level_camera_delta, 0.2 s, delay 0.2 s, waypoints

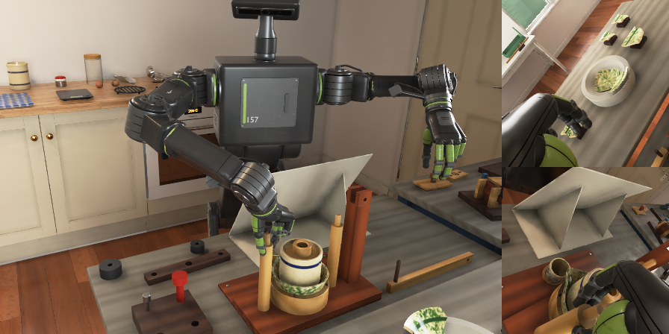R 48 528 844, -2 100 1, 50 0 86, 19, tips 11 29 124, 25 61 125, 6 65 125, -10 43 55, -22 42 51. L 447 384 975, 0 100 0, -5 0 100, 54, tips 15 -12 124, 24 -81 126, 6 -82 125, -10 -40 66, -22 -39 60. Base. Camera 1483, 1 37 93, 100 -3 0

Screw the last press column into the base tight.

R501501499499530499486t506527491i497489496m499487495r500500500l500499501 L500500500500500500499t500500500i500500500m500499500r500500500l500500500 B501500500
